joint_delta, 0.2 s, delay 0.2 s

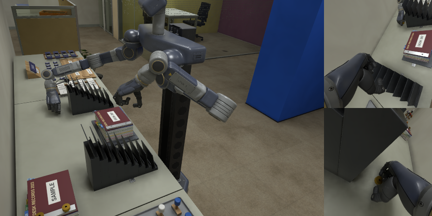R joints 48 67 -85 39 109 -83 -104, 529 -337 -3, 0 0 -100, 1 100 0, 23, tips 16 20 107, 17 73 108, 6 44 74, -10 40 66, -21 39 60. L joints 101 87 -51 122 116 -88 -8, 313 292 317, 0 0 -100, -81 59 0, 23, tips 17 -20 106, 17 -73 108, 6 -43 74, -10 -40 66, -21 -39 60. Torso joints 549. Base. Camera 622 1070 795, -45 -74 -49, -87 48 6

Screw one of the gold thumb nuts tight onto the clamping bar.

R500500500500500500500492t501505500i501493500m500500500r500500499l500500500 L500500500500500500500501t499500500i500500500m500500499r500500500l500500500 B500500500
